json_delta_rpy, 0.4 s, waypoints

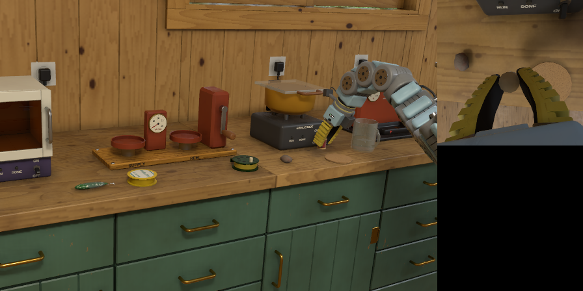R 802 -112 64, 43 12 -90, 27 -96 0, 23. Camera -519 1060 550, 82 -49 -29, -50 -86 6

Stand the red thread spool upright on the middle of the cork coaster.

{"arm": {"position": {"x": -29.4, "y": -59.7, "z": -5.4}, "rotation": {"roll": 0.1, "pitch": 0.3, "yaw": -3.7}, "grip": 0.18}}
